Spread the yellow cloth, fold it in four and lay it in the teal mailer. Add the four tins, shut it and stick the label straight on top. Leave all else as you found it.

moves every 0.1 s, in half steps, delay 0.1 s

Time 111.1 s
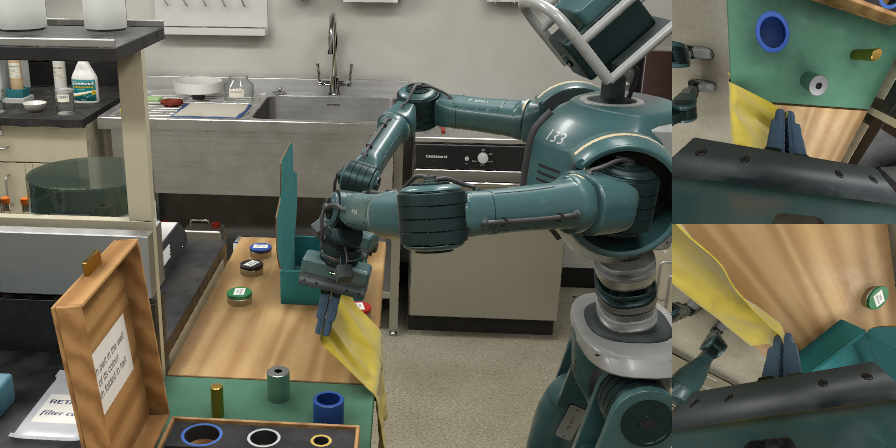C519 R498663633483597517415476547002e540588688 L491661578480598499403480514001e529587511

R418542511502512514500 L418544513502500514500
R416540512503510516500 L417538515503500516500
R412536513502506518500 L414534514503500518500
R410532513502504520500 L410530513502500520500
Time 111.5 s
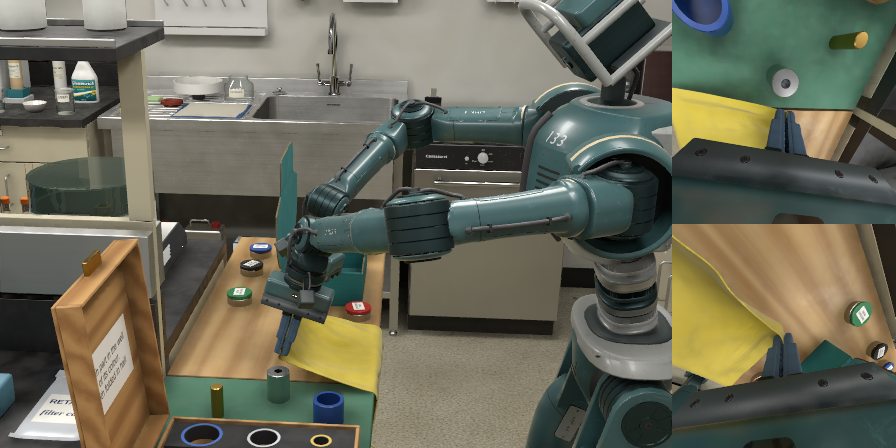C519 R480673636475595521422468553002e537595680 L473672580471596501405471514001e526594520

R410528513503502522500e493526456 L411530515502500520500
R412526513503502522500 L412528515504500520500
R422522512502500520500 L424522513504500520500
R433520508502500518500 L437518511503500518500
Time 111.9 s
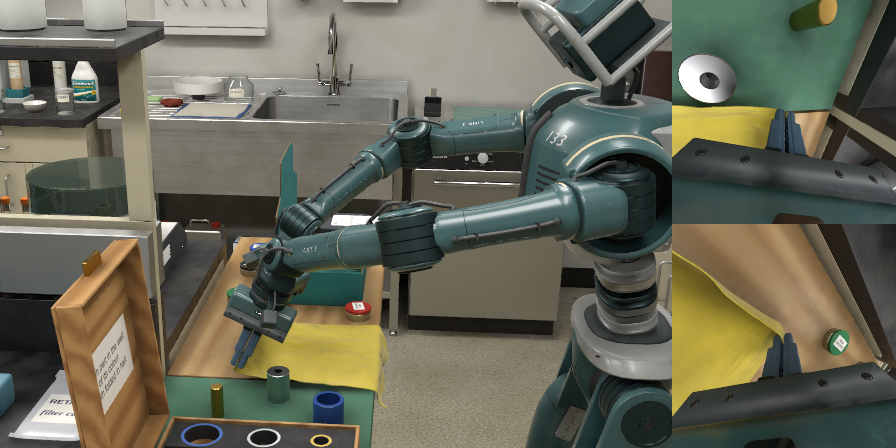C519 R460680639462589523428455554002e535602670 L453679583458591502410458513001e524602531

R439518506502500518500 L442518510503500518500
R447516506503500516528 L450516507503500516528
R470510503501500510500 L470508505501500510500
hold
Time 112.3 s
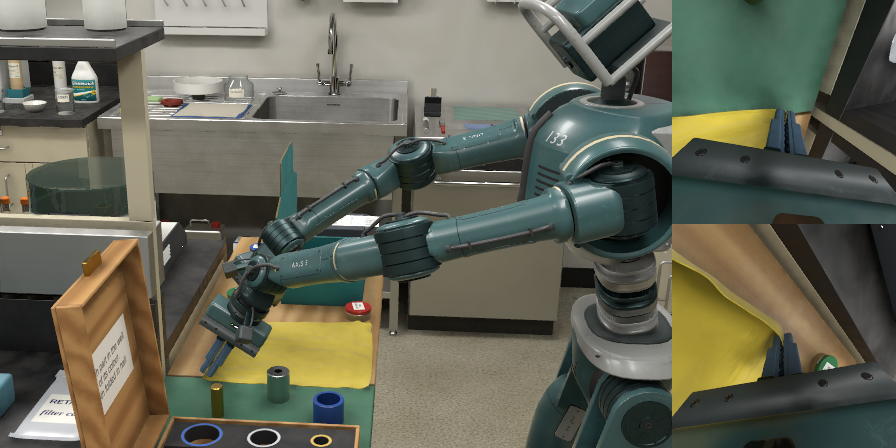C519 R447685640451584525434446553007e535610659 L441683585447585504416447512007e525608540

L499498503
hold
hold
R501506497
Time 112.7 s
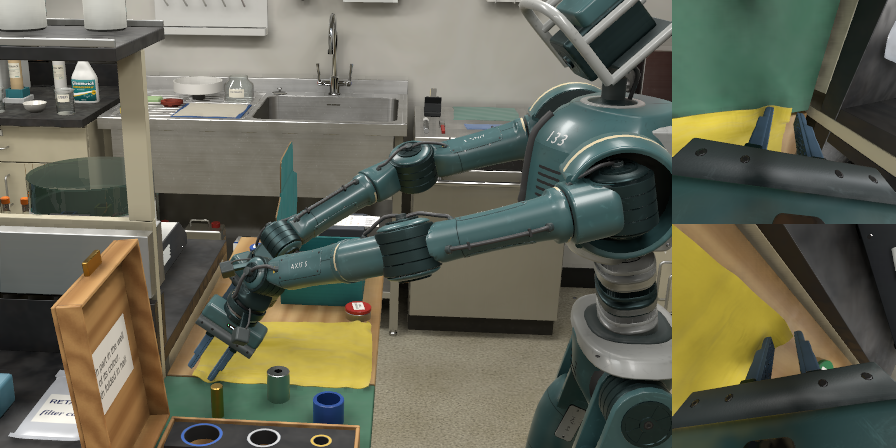C519 R445684641449582525435444552029e536610658 L439683585445584504417445512029e525609541

R497502499 L496496501
R495494497 L492488500
R497478499 L496474499
R506460498 L506462498
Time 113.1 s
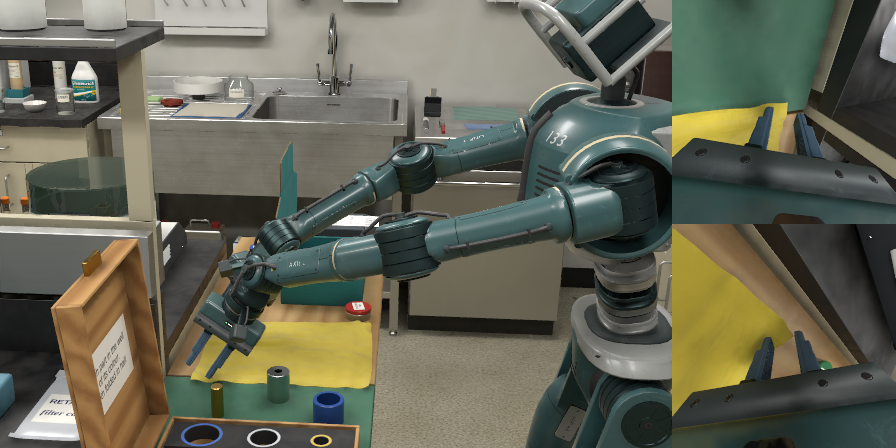C519 R445683640450583524435445552030e536610658 L438681585446584504417446512029e525609541

R528448495e494448554 L529452497e495456456
R552450492499500498520e498440568 L553450496501500497520e496448440
R570470491497498484500e504456560 L568472491498498482500
R581492485493496471500e505476542 L580500488496496461500
